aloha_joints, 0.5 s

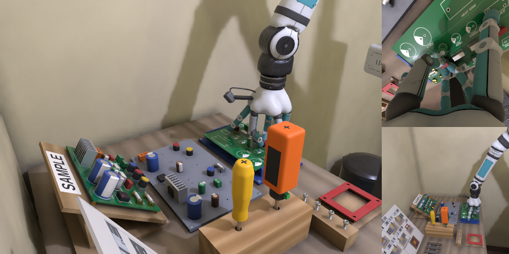R joints 2 30 125 0 22 157, 486 -17 34, 4 0 -100, -94 -35 -4, 4, tips 0 -10 145, 98 -32 141, 6 8 146, -6 8 146, -94 -31 142. Torso joints 715. Base. Camera 790 605 420, -16 -88 -45, -98 19 -3
[0.041, 0.527, 2.185, 0.003, 0.385, 2.740, 0.03, 0.000, -0.010, 0.145, 0.098, -0.032, 0.141, 0.006, 0.008, 0.146, -0.006, 0.008, 0.146, -0.094, -0.031, 0.142, 0.715, 0.000, 0.000, 0.000]

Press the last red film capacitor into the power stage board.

[0.041, 0.502, 2.192, 0.005, 0.406, 2.738, 0.05, 0.000, -0.013, 0.145, 0.097, -0.032, 0.141, 0.008, 0.010, 0.146, -0.007, 0.010, 0.145, -0.099, -0.032, 0.140, 0.714, 0.000, 0.000, 0.000]
